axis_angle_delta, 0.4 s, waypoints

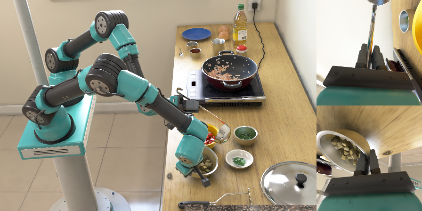R 599 -458 66, 1 46 -89, -76 -58 -31, 8. L 649 -237 203, 99 -17 0, 8 46 -88, 15. Camera 535 -1554 1098, -2 83 -55, 100 -2 -8

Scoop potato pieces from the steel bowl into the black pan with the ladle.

right position: 0.3 -0.3 0.5; rotation: 0.69 0.73 0.00 10.0; gripper: 0.0
left position: -1.7 -5.7 0.3; rotation: 0.85 -0.35 -0.41 23.0; gripper: 0.0
